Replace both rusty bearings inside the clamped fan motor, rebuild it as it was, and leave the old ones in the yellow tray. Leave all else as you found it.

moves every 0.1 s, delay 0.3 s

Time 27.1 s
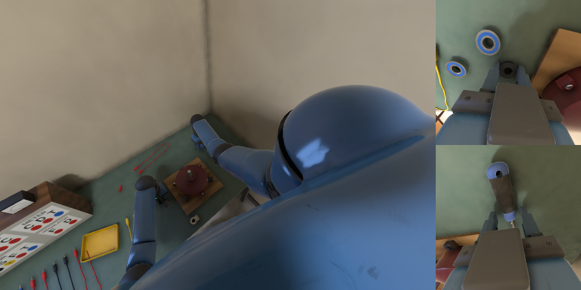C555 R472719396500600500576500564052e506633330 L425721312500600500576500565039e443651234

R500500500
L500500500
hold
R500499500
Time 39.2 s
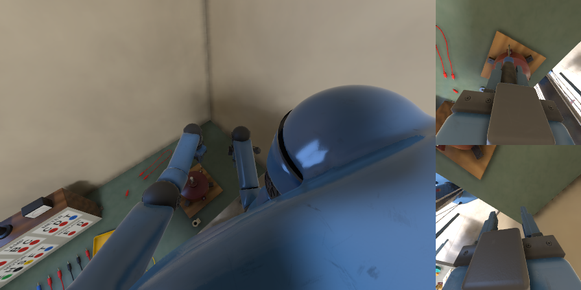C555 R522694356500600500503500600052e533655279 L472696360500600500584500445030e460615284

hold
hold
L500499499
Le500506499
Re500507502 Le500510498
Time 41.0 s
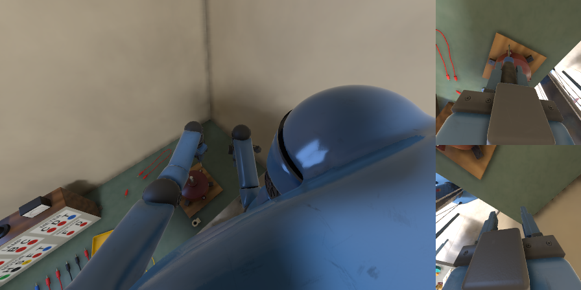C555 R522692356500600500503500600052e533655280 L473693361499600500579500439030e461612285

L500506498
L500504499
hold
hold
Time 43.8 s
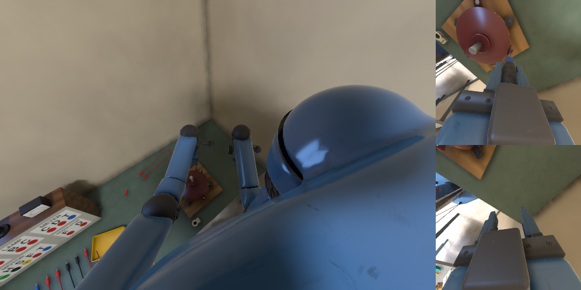C555 R522692356500600500503500600052e533655280 L469693356500600500516500599030e458624278

L505499507500559500500
L505499505500559500500
L506499504500559500500
L507500502500559500500
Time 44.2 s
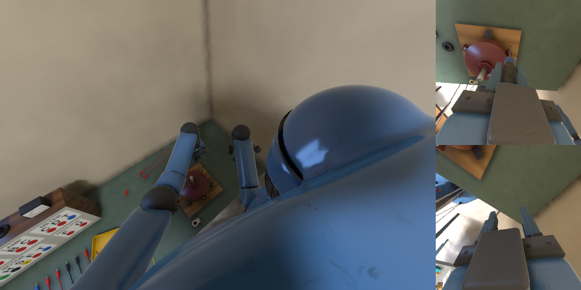C555 R522692355500600500503500600052e533655279 L469693359500600500587500549030e459619281

L507499501500559500500
L507499500500559500500
L507500499500556500500
L505503498500540500500
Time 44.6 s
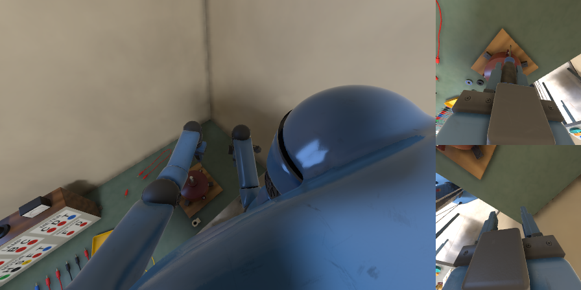C555 R522692356500600500503500600052e533655279 L472693361500600500593500462030e461613285

L502506498500522500500
L501504499500509500500
L500501500500503500500
hold
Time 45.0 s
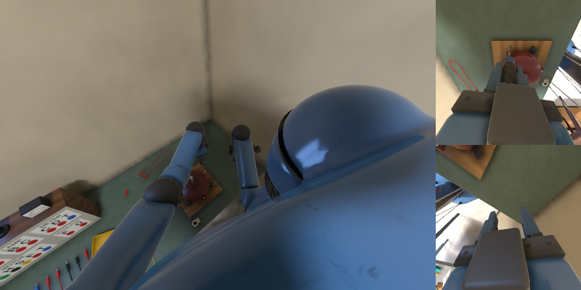C555 R522692356500600500503500600052e533655280 L474694361500600500547500412030e462613285

hold
L497500501500475500500
L494500503500450500500
L492500503500441500500
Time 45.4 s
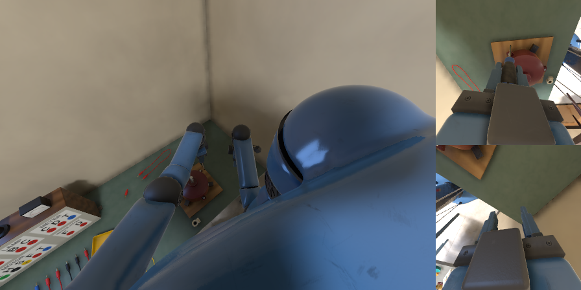C555 R522692356500600500503500600052e533655279 L474695361500600500542500409030e462612285

L492500501500441500500
L492499498500441500500
L492499496501441500500
L494500494500441500500
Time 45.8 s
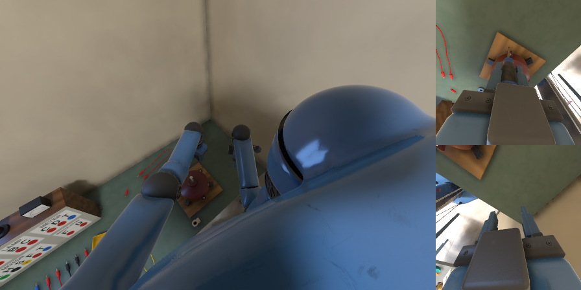C555 R522692356500600500503500600052e533655279 L472695362500600500591500458029e461609288

L495499493500441500500
L497499493500441501500
L498500492500440500500
L500499492500440500500
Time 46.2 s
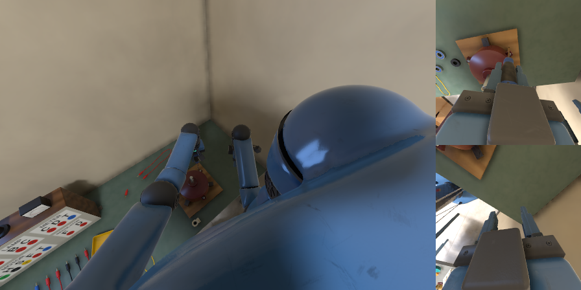C555 R522692356500600500503500600052e533655280 L469695360500600500589500545029e459615284

L502500491500441500500
L504500492500441500500
L505499493500445500500
L504496493498466500500
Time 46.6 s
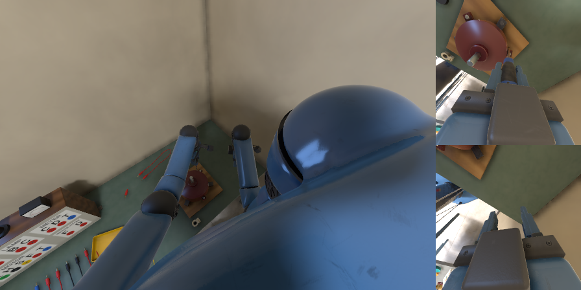C555 R522692355500600500503500600052e533655279 L468695356500600500520500598029e458622279

L502493495497492499500
L500494498497523499500
L498496501497547500500
L498498504497558500500
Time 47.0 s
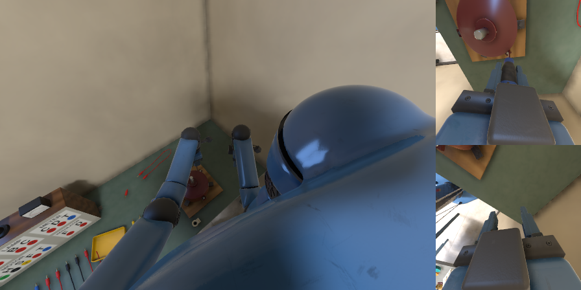C555 R522692355500600500503500600052e533655279 L470694355499600502459497591030e459626274

L498499507499560499500
L499499509500559499500
L501499509500559500500
L503499507500559500500
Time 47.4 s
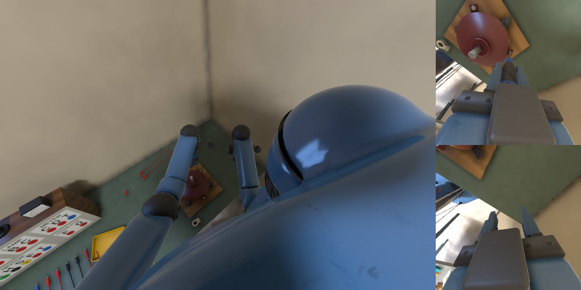C555 R522692356500600500503500600052e533655280 L469693357499600500527501596030e459623278

L504499505500559500500
L505499504500559500500
L507500503500559500500
L507499502500559500500
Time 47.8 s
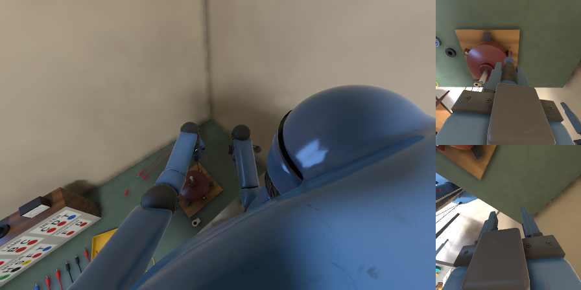C555 R522692355500600500503500600052e533655279 L469693360500600500592500540030e459618282

L507499501500559500500
L507499499500559500500
L507500497500557500500
L505504497500540500500
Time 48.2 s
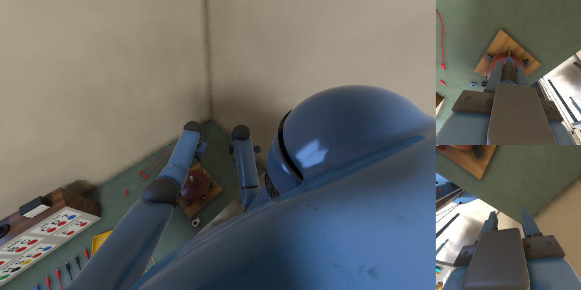C555 R522692356500600500503500600052e533655280 L472693361500600500588500453030e461613285

L502506498500522500500
L501504499500509500500
hold
hold
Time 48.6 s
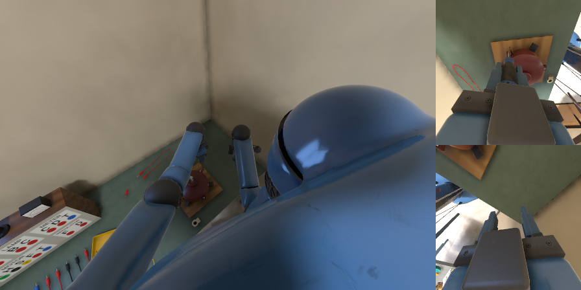C555 R522692356500600500503500600052e533655280 L474694360500600500538500407030e462613285

L499500500500500500500
hold
L500499500
L500498500
L500495500
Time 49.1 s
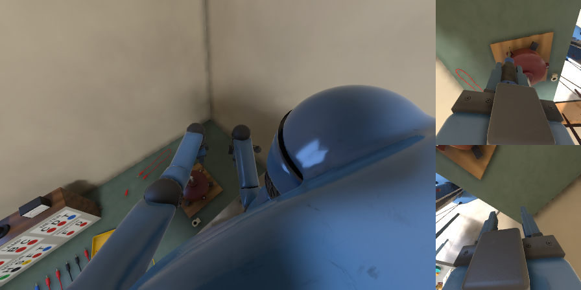C555 R522692355500600500503500600052e533655279 L475695360500600500533500406030e462613285

L500491499
L500489499
L500490498
L500494499
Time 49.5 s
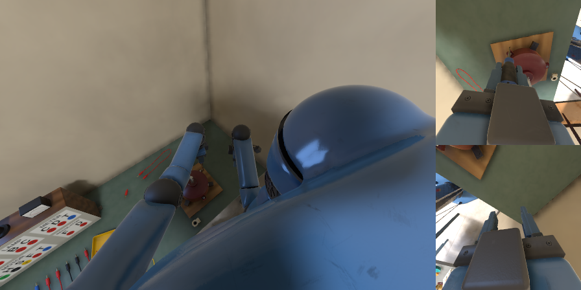C555 R522692356500600500503500600052e533655279 L474694360500600500533500406030e462613284

hold
hold
hold
hold
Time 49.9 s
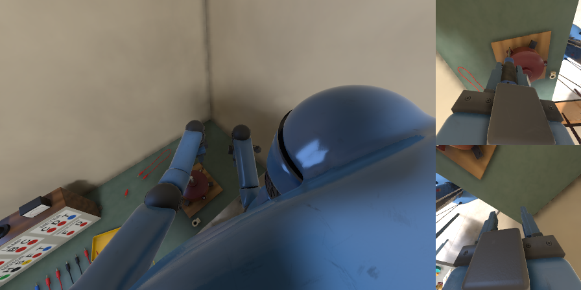C555 R522692356500600500503500600052e533655280 L475690360500600500533500406030e462616283

L501502499500508500500
L502504499500515500500
L502505499500516500500
L501505499500514500500
L501507499500509500500
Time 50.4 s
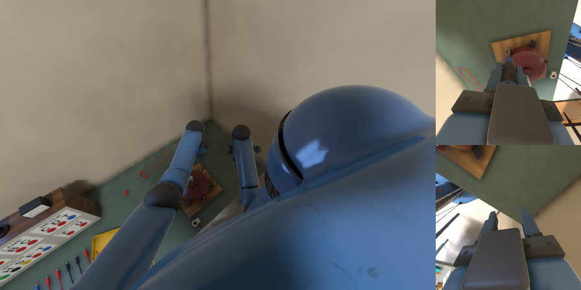C555 R522692356500600500503500600052e533655279 L475691360500600500529500404030e462616283

L500507499
L500504500
hold
hold
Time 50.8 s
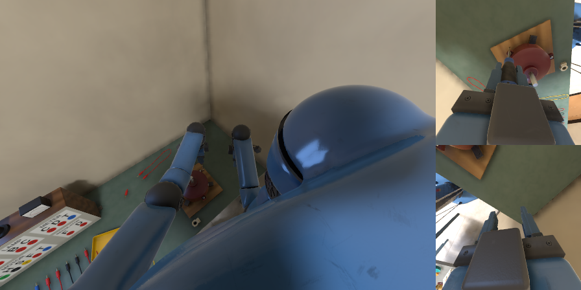C555 R522692356500600500503500600052e533655279 L475694359499600500509500400030e462615283

hold
L500501499
L500502499
L500502500
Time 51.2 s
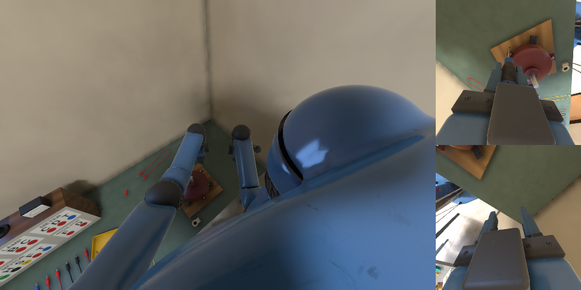C555 R522692356500600500503500600052e533655279 L475695360500600500509500400030e462614284

hold
L500499500
hold
hold
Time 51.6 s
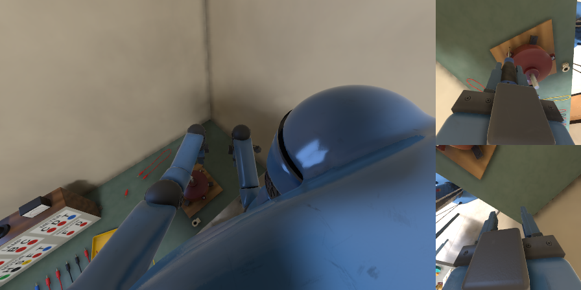C555 R522692356500600500503500600052e533655279 L475696359499600500509500400030e462614284

L500501500
L500502500
L500501500
hold
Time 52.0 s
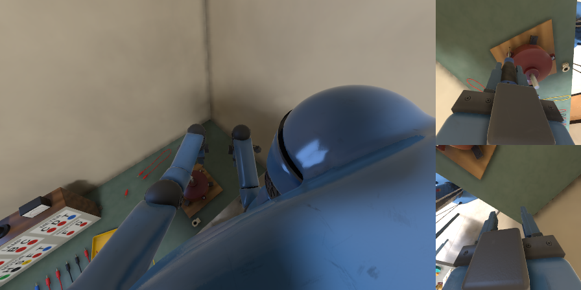C555 R522692356500600500503500600052e533655279 L475696359499600500509500400030e462614284

hold
L500501500
L500502500
hold
hold
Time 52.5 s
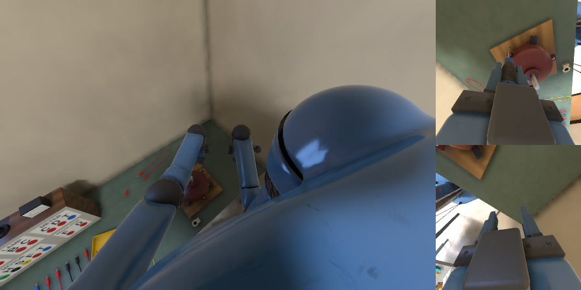C555 R522692356500600500503500600052e533655279 L475697359499600500509500400030e463613285

L500500499
L500500499
hold
L500500500
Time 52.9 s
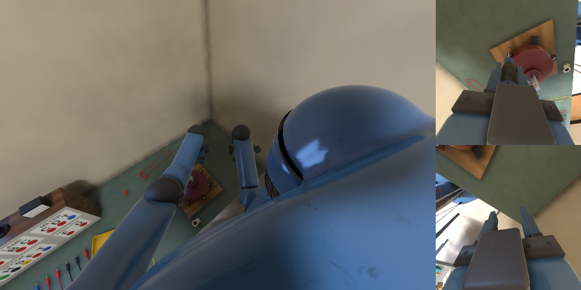C555 R522692356500600500503500600052e533655279 L475697360499600500509500400030e463612285

L500502500
hold
hold
hold
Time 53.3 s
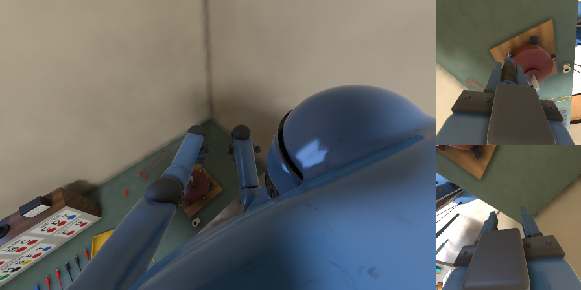C555 R522692356500600500503500600052e533655280 L475698359500600500509500400030e463612285

L500487500
L500475500
L500472499
L500474499
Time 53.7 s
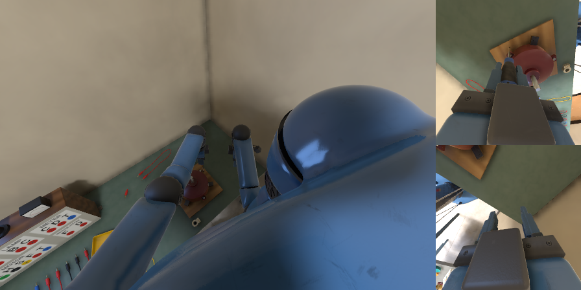C555 R522692355500600500503500600052e533655279 L475697359499600500509500400030e463611286

L500484499
hold
hold
hold
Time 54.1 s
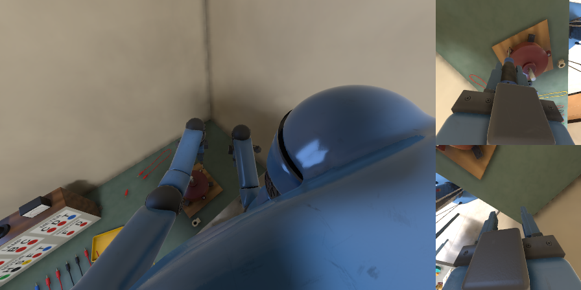C555 R522692356500600500503500600052e533655280 L475686360500600500509500400030e462618282

hold
L495499498500499500500
L490499496500498500500
L489502496
L491504497500499500500
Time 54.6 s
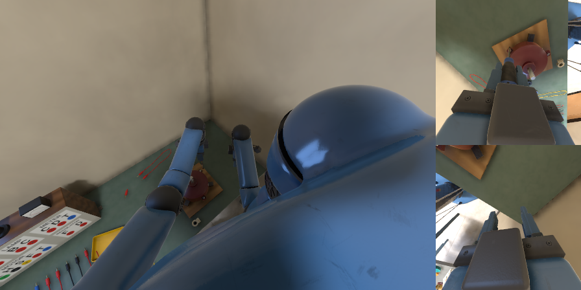C555 R522692355500600500503500600052e533655279 L475686359499600500509500400030e462618281

L495506498
L498508499
L500509500
L500506500
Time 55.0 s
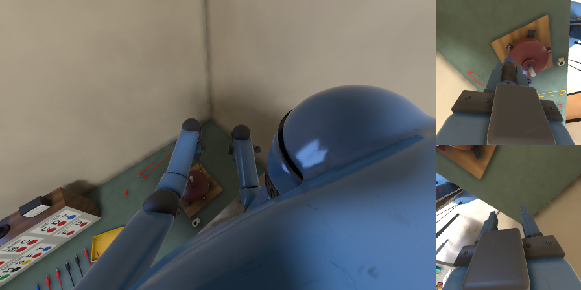C555 R522692356500600500503500600052e533655280 L471687358500600500511500401030e460621280

L500503500
hold
hold
hold
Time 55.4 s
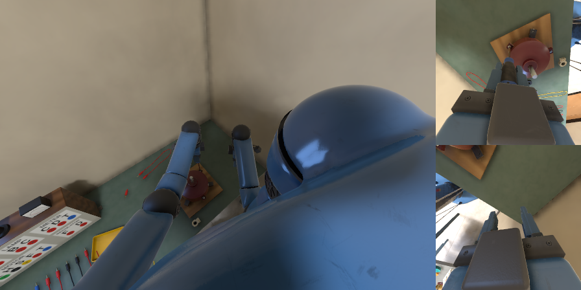C555 R522692356500600500503500600052e533655280 L471689358499600499511499401030e459620280

L500500500
L500497500500498500500
L500496499501487500500
L500496498501476500500
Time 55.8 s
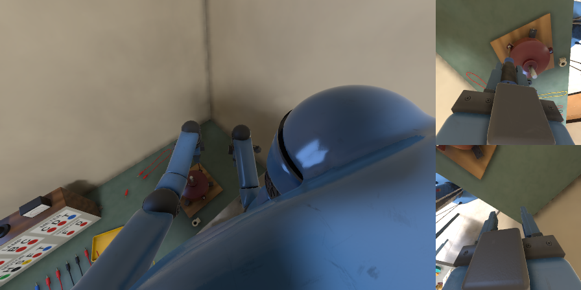C555 R522692356500600500503500600052e533655280 L471689358499600499511499401030e460620280

L500498497500471500500
L500500498500472500500
L500503499500483500500
L500506500
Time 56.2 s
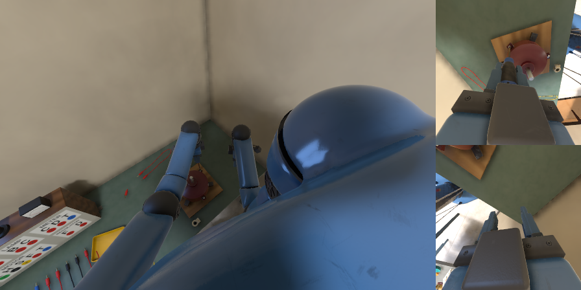C555 R522692355500600500503500600052e533655279 L471688357500600500530500404030e459622278

L500504500
L500503500500500500500
hold
hold
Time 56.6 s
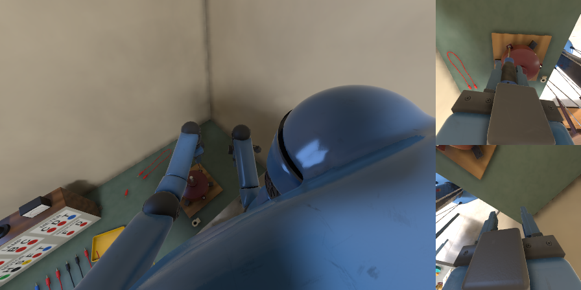C555 R522692356500600500503500600052e533655280 L471689357499600500554500416030e459622279

L500499500
L500497500
L500499500
L500503499
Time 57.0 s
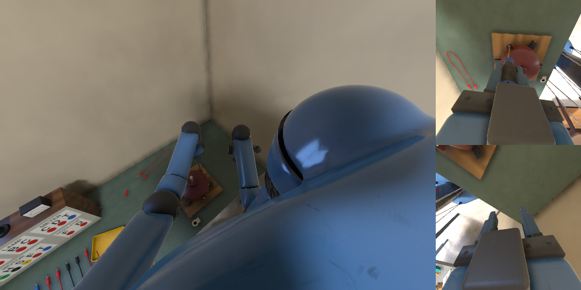C555 R522692356500600500503500600052e533655280 L471689358499600500554500416030e459621279

L500503499
hold
hold
hold
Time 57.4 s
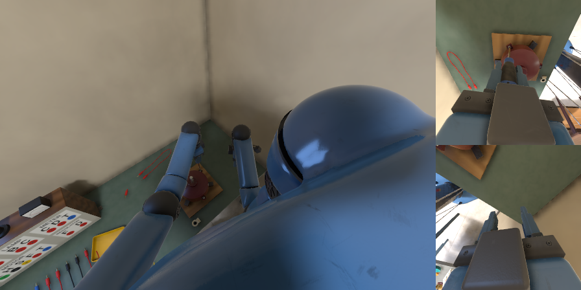C555 R522692355500600500503500600052e533655279 L471689357499600500554500416030e459622279

L500499500
L500497499
L500499499
L500503499
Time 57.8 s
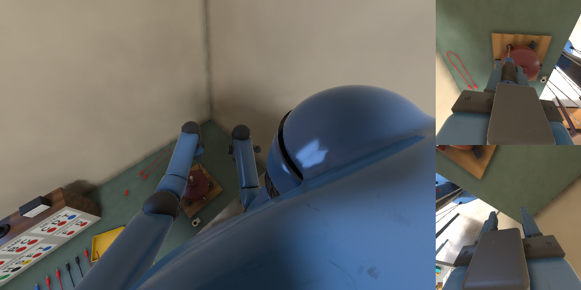C555 R522692356500600500503500600052e533655280 L471689357499600500554500416030e459622279

L500503500
hold
L500503500
hold
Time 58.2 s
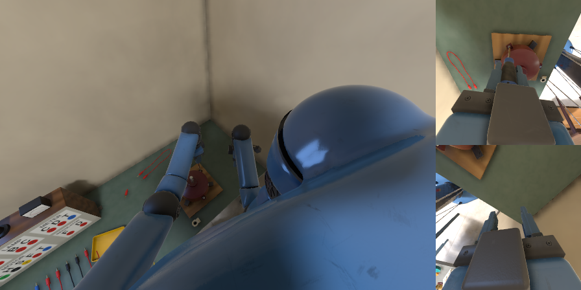C555 R522692356500600500503500600052e533655280 L471689357499600500554500416030e459622279

L500502500
L500499500
L500497500
L500499500
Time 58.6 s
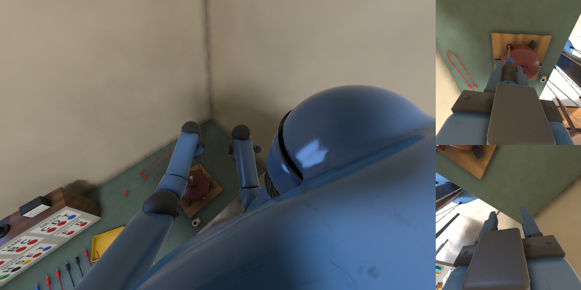C555 R522692356500600500503500600052e533655280 L471689357499600500554500416030e459621279

L500503499
L500504499
hold
hold
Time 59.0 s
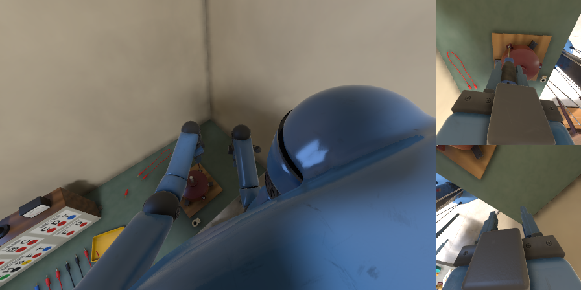C555 R522692355500600500503500600052e533655279 L471689357499600500554500416030e459622278

hold
L500499500
L500497499
L500499500
L500503500
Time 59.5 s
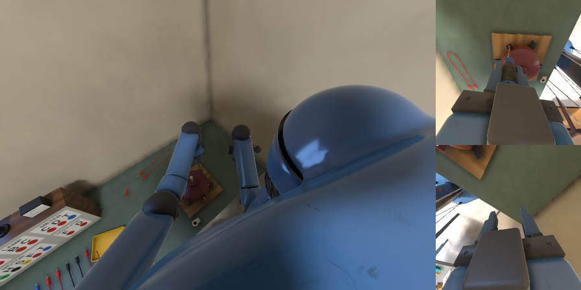C555 R522692356500600500503500600052e533655280 L471689357499600500554500416030e459622279

L500503499
hold
hold
L500503500
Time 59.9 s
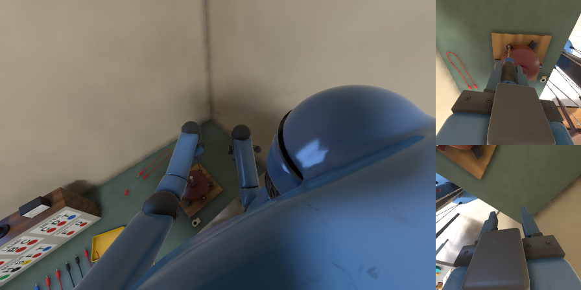C555 R522692356500600500503500600052e533655280 L471689357499600500554500416030e460622279

hold
L500502500
L500498499
L500494499
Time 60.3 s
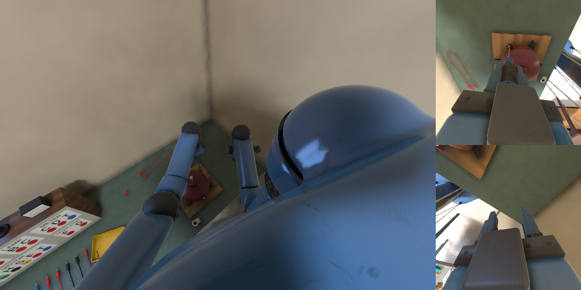C555 R522692356500600500503500600052e533655280 L471689357499600500554500416030e459622279

L500490500
L500489500
hold
hold
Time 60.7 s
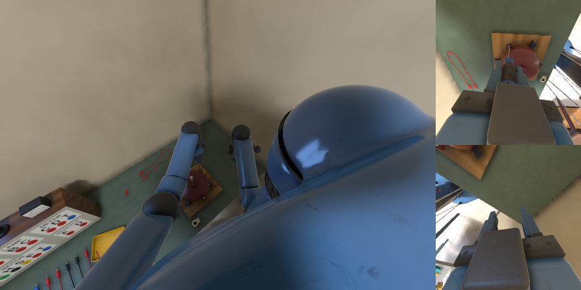C555 R522692355500600500503500600052e533655279 L471688357499600500554500416030e459622278

L500499500
hold
hold
hold
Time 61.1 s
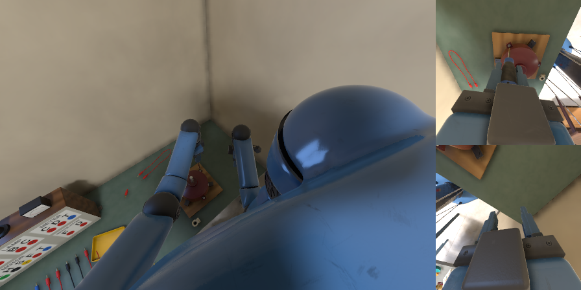C555 R522692356500600500503500600052e533655280 L471686357499600500554500416030e459623278

L500502500500508500500
L500504501500515500500
L500505502500516500500
L501506501500514500500
L501507500500509500500
